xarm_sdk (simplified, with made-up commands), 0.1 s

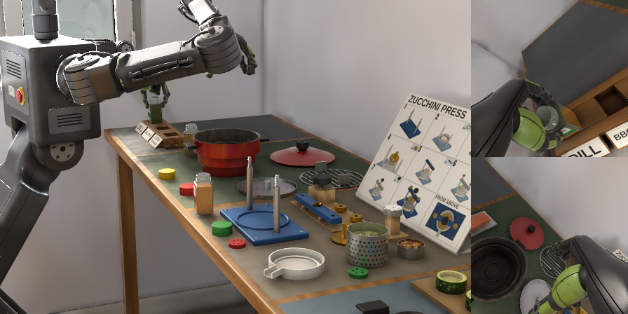R 468 -150 305, 0 0 -100, 100 0 0, 96, tips 15 -12 123, 21 106 124, 4 106 125, -13 107 122, -28 104 102. L 565 496 99, 1 0 -100, -98 20 -1, 39, tips 15 -19 124, 24 -72 126, 6 -72 126, -10 -43 56, -22 -42 51. Base. Camera -587 -1830 611, 52 81 -27, 84 -54 -1
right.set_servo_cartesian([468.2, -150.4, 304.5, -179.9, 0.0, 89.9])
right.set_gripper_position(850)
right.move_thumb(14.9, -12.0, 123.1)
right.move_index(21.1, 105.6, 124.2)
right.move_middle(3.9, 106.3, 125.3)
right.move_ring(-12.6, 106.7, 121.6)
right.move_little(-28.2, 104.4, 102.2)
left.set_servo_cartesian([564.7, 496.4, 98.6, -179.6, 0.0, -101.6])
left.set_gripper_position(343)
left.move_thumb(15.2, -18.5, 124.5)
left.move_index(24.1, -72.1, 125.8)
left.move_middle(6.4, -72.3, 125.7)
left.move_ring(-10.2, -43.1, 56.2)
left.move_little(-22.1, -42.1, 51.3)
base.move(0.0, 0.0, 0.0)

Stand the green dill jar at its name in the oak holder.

right.set_servo_cartesian([468.1, -150.5, 304.6, -179.9, 0.0, 89.9])
left.set_servo_cartesian([565.2, 496.7, 87.9, -179.6, 0.0, -101.6])
left.set_gripper_position(210)
left.move_thumb(16.9, -38.6, 120.4)
left.move_index(22.6, -60.2, 122.7)
left.move_middle(6.0, -62.4, 122.7)
left.move_ring(-10.3, -42.9, 55.8)
left.move_little(-21.7, -42.1, 51.5)
base.move(-0.2, 0.1, 0.0)
